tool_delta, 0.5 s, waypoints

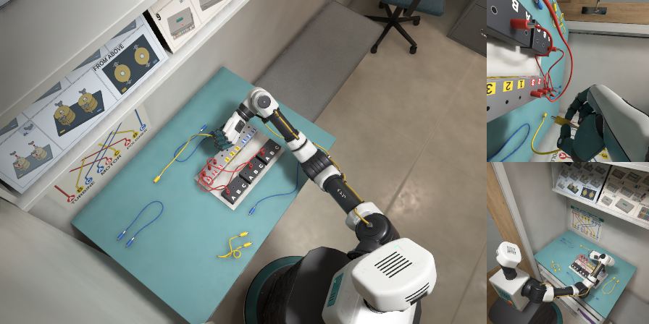R -49 1140 590, -81 58 -3, -2 -8 -100, 2, tips 19 33 107, 19 55 110, 7 45 63, -10 43 56, -22 42 51. Base. Camera 1272, 5 91 41, 100 -5 0

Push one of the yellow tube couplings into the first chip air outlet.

R530518497488492491498t500503498i500494497r500500500l501500500
